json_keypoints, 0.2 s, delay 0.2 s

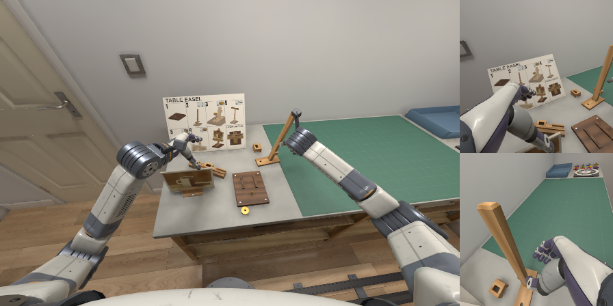R 645 -246 151, 59 32 -74, 26 -94 -21, 40, tips 15 19 124, 21 74 126, 4 75 125, -12 76 122, -27 77 109. L 518 125 224, 27 -48 -84, -96 -10 -25, 96, tips 15 12 123, 21 -106 124, 4 -106 125, -13 -107 122, -28 -104 102. Base. Camera 130 2 630, 69 1 -72, 2 -100 0
{"right": {"points": [574.7, -284.7, 240.2, 637.6, -217.2, 157.6, 653.2, -274.3, 145.1], "thumb": [15.3, 19.1, 124.0], "index": [20.9, 74.3, 125.5], "middle": [4.1, 74.8, 125.2], "ring": [-12.4, 75.8, 121.8], "little": [-27.3, 77.2, 109.4]}, "left": {"points": [486.1, 182.5, 325.0, 462.6, 119.7, 209.8, 574.2, 131.2, 239.2], "thumb": [15.0, 12.0, 123.1], "index": [21.1, -105.7, 124.2], "middle": [4.0, -106.2, 125.3], "ring": [-12.6, -106.9, 121.5], "little": [-28.2, -104.4, 102.2]}, "base": [0.0, 0.0, 0.000]}

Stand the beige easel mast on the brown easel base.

{"right": {"points": [594.4, -272.6, 229.4, 659.1, -211.8, 145.4, 671.2, -255.6, 135.8], "thumb": [15.4, 24.7, 124.1], "index": [20.9, 63.7, 125.6], "middle": [4.1, 66.0, 125.2], "ring": [-12.4, 67.0, 121.8], "little": [-27.3, 70.1, 109.4]}, "left": {"points": [486.0, 182.6, 325.0, 462.5, 119.8, 209.8, 574.1, 131.3, 239.2]}, "base": [0.0, -0.2, 0.000]}
